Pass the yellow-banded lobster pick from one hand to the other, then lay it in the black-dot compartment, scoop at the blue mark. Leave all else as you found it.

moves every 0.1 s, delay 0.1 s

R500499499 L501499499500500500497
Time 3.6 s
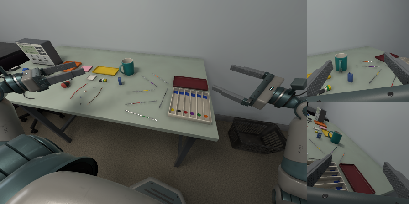C547 R575571357437510577571469563128e619629251 L419563364574507567567482428128e374630275

L506501501500500501500
L514505505500501502489
L524510508499504505500
L531514510498507509484
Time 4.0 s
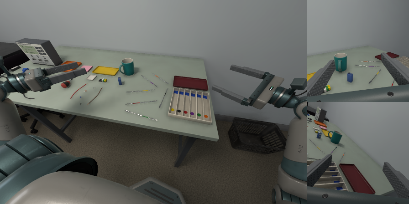C547 R575571357437511577571469563128e619629251 L421564365574508567567482428115e374630275

L536517511497511513500
L538519512496513516480
R501499498 L539521512496515518500
L539522512495515519480
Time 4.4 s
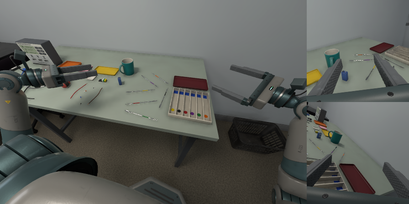C547 R575571357437511577571469563128e619629251 L430569369579518559561488422079e370626281

L539522512495515520500
R501499499500500500488 L539522512495515520484
R495499497499500499500 L538523511496515520500
R486499495498500497462 L537524511496516520489
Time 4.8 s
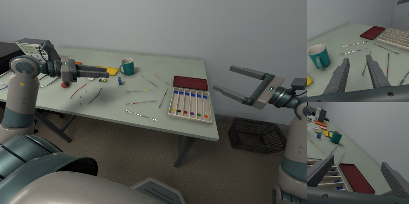C547 R575571356437511577571469563116e619629250 L445577373581540542547496412043e363613291

R477500491495499493500 L536524510496515519500
R471500489493498490500 L534524509496515519500
R469501489491498488460 L530524508496513517500
R470501489491498488500 L525522506496512516500
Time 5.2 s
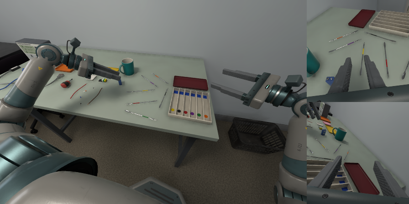C547 R569571355437518576569467565079e620627253 L455584377578556528534500406032e358594304

R473502489491498488500 L520520506497510514500e508466535
R473502489491498489490 L519520505498510513500e520490537
R472502488490498488500 L520524504498509512500e530509538
R471501488490498488500 L521527503498509511500
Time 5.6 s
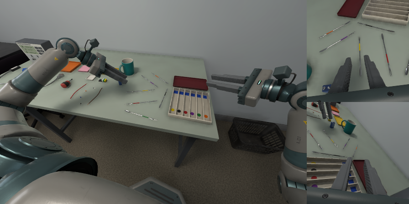C547 R559572351440535572563465570029e623619260 L463593379569571515520501402032e359581316

R472500488492499489500 L519527502498507509500
R477500490494499492500 L515522501
R485499493
L504506499
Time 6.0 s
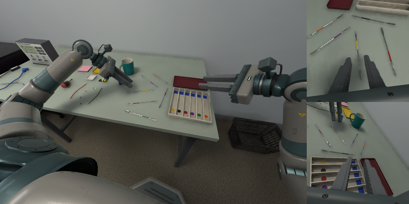C547 R550573348443547567558465573029e623611269 L469601380563577508513500401032e367585325

hold
hold
hold
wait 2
R501499498 L500498498
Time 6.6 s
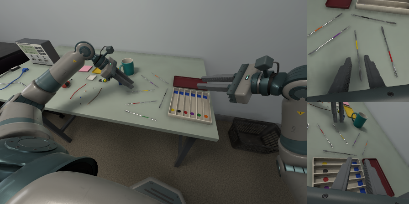C547 R549573348443549567557465574029e623610271 L469602380563577508513500401032e368586325

hold
L500497498
R500499498 L501498498
hold
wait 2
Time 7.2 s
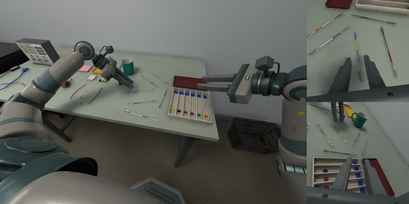C547 R549573348443549567557465574029e623610271 L469602380563577508513500401032e368586325

L505508499500500500493
L510517500
L513524501
L513525502
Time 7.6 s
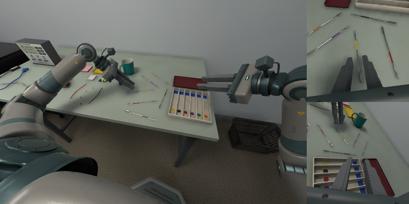C547 R549572348443549567557465574029e623610271 L470604380563577508513500401025e369587325

L511520501
L508515500
L506509499
hold
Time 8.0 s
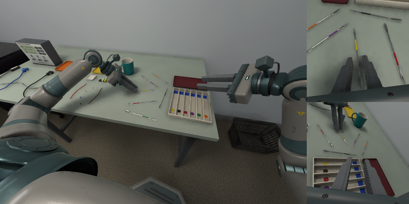C547 R549572348443549567557465574029e623610271 L474611380563577508513500401025e371592325

L502502499
hold
hold
L500499499500500501475
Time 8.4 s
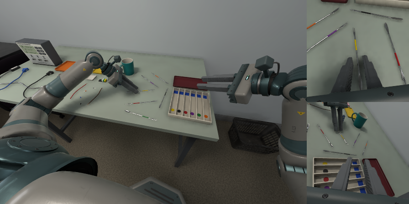C547 R549572348443549567557465574029e623610271 L475613380563577508513500401025e371593325

hold
hold
hold
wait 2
R492499496500500499500 L500488499
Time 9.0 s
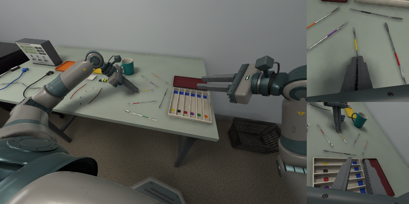C547 R549572348443549567557465574029e623610271 L475613380562578508513500401003e372593326

R483499493498500497500 L502478498501501500500
R473499490496499494500 L506466491502503500500
R468500488493499490500 L512461482504507501500
R462501486490498487500 L520462471507512502500
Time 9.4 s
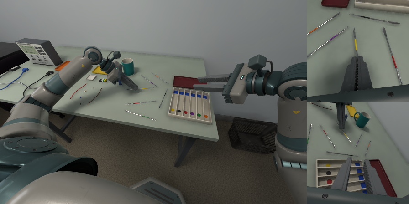C547 R543573346445552565556465575029e622608275 L475606379562578508511501401003e372591327

R458502484488498484500e487445548 L527466462510517504500
R455503483487498483500e489430548 L531472456512520504500
R455504483486498482500e488419546 L533476453512521505500
R456506483486498482500e483417542 L534481452512522505500
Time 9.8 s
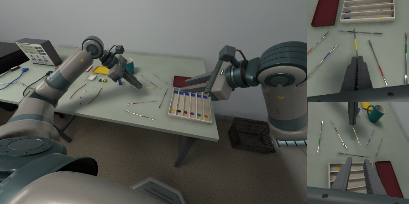C547 R529574342454568556548466581029e617592289 L483596368560580506494512401003e377588333

R457508485486497482500e480420537 L534483452512521504500
R462512488488498484500e476431530 L532486455511520504500
R468514492490498487500e475445523 L529488459509517503500
R477517497493499491500e480469515 L524490465507513503500
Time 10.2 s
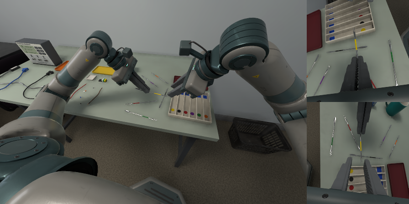C547 R516577338467583544540470586029e611567302 L494591354557582503471524407003e388587342

R486517501495499494500e486488509 L520491472
R493513502e492498504 L513494481502504501500
R497507501
L503498495
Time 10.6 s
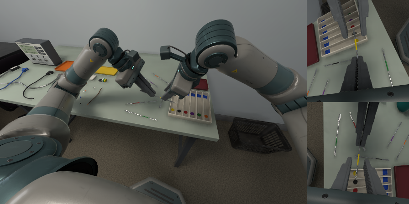C547 R511581338473588539538472588029e606559306 L499589346556583502463527411003e397586348

hold
hold
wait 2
R498509502
R496518506500500500494
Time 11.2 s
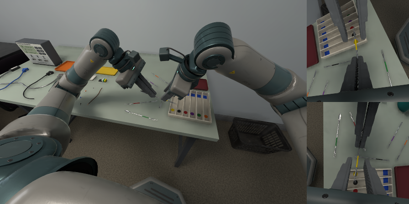C547 R511582338473588539538472588029e605559306 L500589345556583502462527411003e397586348

R495524508
R495522508
R496516506
R498510503
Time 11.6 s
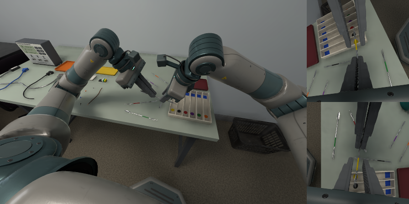C547 R510589341473588539538473589023e604564306 L500589345556583502462527411003e397586348

R499505501
hold
hold
R500499499500500501476
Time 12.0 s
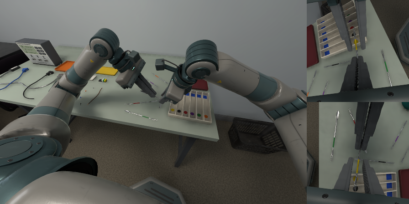C547 R509592342473588539538473589023e604566306 L500589345556583502462527411003e397586348

hold
hold
R501499499500500500500
hold
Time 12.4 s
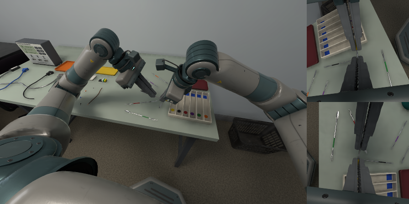C547 R509592342472588539538473589003e604566306 L500589345556583502463527411003e397586348

hold
hold
L500499499500500500517
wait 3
L500497498500500500505
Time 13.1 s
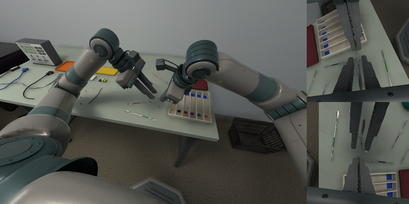C547 R509592342473588539538473589003e604566306 L500589345556583502463527411020e397586348

L496489497
R501499499 L490480497501500500517
R506500501500503500500 L479472497
R511502503499507501500 L469470498500500500516
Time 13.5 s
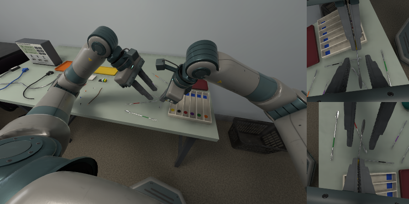C547 R509592342473588539538473589003e604566306 L499586345556583502463527411042e397585349

R515503505498512502500 L459473501
R515503505497516502500 L452479503
R515503505496520503500e502497499 L452486504
R516503505495523503500e505487499 L456491504
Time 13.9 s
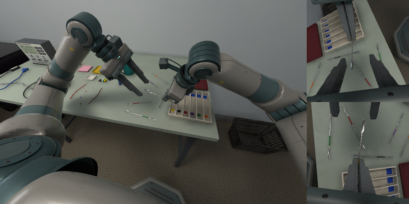C547 R513593344475588540547475585003e606567305 L487578345556583502463527411058e386578344

R517503505495525503500e506485499 L464494503
R518503505495526503500e505487499 L473495503500500500503
R517503505495526503500e506483499 L483497502
R517503505495526503500e503483500 L491498500
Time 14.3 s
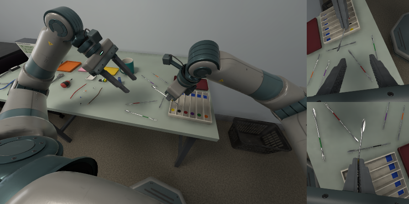C547 R518594346483590540568482571003e608563305 L475576347556583502463527411061e374575335

R517504505495525503500e502487500
R517504504495525503500e502486500
R517504504496525503500e504482499
R516504504496526503500e504484499
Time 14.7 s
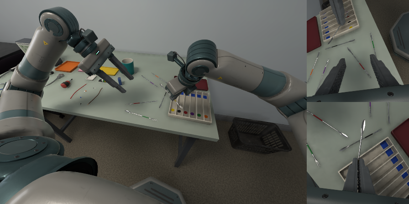C547 R523595347491592539586488550003e609558305 L472576347556583502463527411061e371574333

R516505504495526504500e502487499 Le502502501
R516506503495526504500e502485500
R516506503495526503500e502487499
R515506503495525503500e500492500
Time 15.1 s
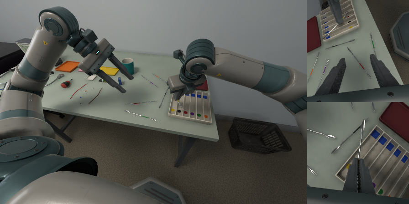C547 R528597349498593536597493524003e610554304 L472576347556583502463527411061e371575333

R514507503495525503500
R513508503495525503500e498496501
R511510502496523503500e500492500
R509510501497520503500e499491500
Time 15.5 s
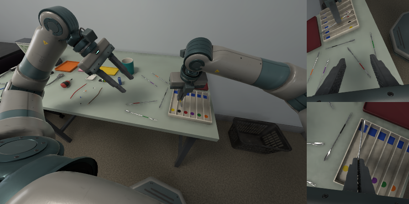C547 R532599350503595531600497500003e609551304 L472575347556583502463527411061e372575333

R506512499497516502500
R504514499498512502500
R502510499499508501500
R501506499
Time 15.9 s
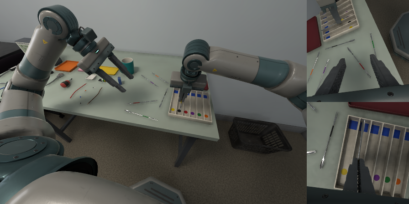C547 R535603351506596525597500477003e609549304 L472575347556583502463527411061e372574334

hold
hold
hold
hold
R501501499
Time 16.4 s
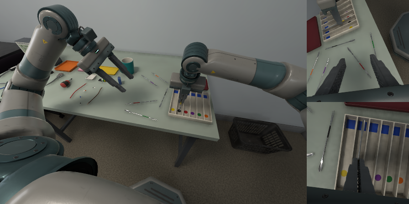C547 R535605351507597525597500474003e609550304 L472575347556583502463527411061e372574334

R500504499
R501506499
R500507499
R500507498
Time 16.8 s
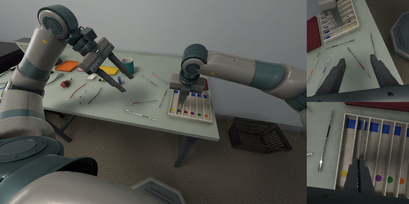C547 R535606351507597525597500474003e609551304 L472575347556583502463527411061e372574334

R500506498
R501506499
R501506499
R501506499
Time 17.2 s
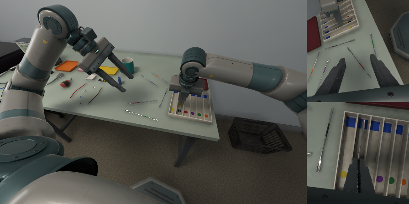C547 R535608351507597525597500474003e609552304 L472575347556583502463527411061e372574334

R500506499
R500506499
R500506499
hold
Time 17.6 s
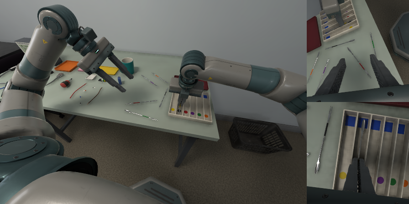C547 R535611351507597525597500474003e609554304 L472575347556583502463527411061e372574334

R501502499
hold
hold
hold
R500499499500500500510
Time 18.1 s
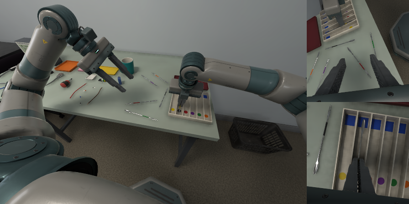C547 R535612351507597525597500474003e609554304 L472575347556583502463527411061e372574334

R500499499500500500505
R500498499
R500494498
R500488498
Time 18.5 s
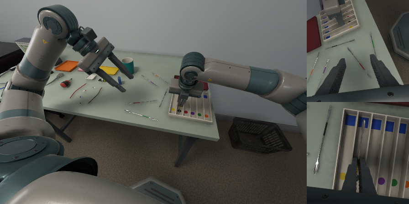C547 R535612351507597525597500474006e609554304 L472575347556583502463527411061e372574334

R500481499
R500474499
R500465498
R500456496500500500540
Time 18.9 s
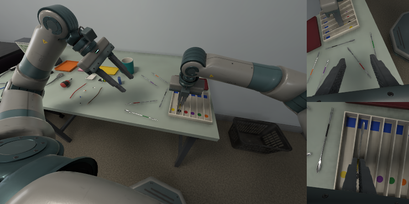C547 R535608351507597525597500474006e609552304 L472575347556583502463527411061e372574334

R499449493500500500540e497460499
R499447492500500500537e498449496
R499449491e498452495
R499456491e498463495
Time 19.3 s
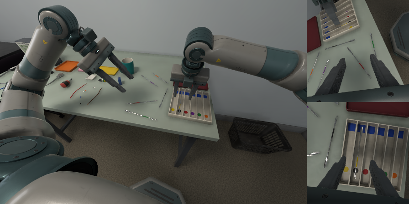C547 R534595350507597525597500474058e609541304 L472575347556583502463527411061e372574333

R499464492e497472496
R499473494e499475495
Re498482497
R500491497
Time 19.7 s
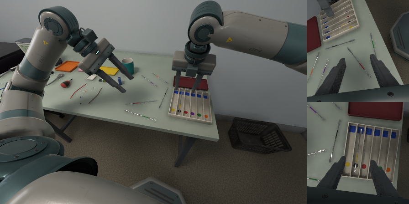C547 R534581347507597525597500474060e608530302 L472575347556583502463527411061e372575333

hold
hold
hold
hold
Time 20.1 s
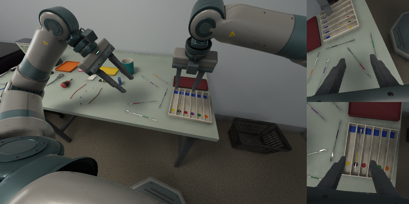C547 R534579347507597525597500474060e608527302 L472576347556583502463527411061e372575333

hold
hold
hold
hold
